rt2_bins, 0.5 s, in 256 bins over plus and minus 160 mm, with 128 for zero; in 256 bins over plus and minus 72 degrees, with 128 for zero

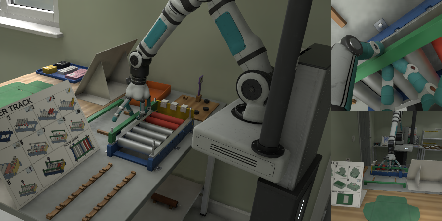R 562 -1 99, 4 1 -100, -98 -17 -4, 20, tips 0 -19 146, 111 -36 130, 9 15 145, -9 15 145, -112 -36 129. Base. Camera -289 1046 756, 51 -75 -42, -81 -58 7

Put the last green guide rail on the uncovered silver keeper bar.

0 161 127 158 128 128 128 201 128 124 129 129 128 128 131 132 129 125 131 129 127 128 128 128 128 128
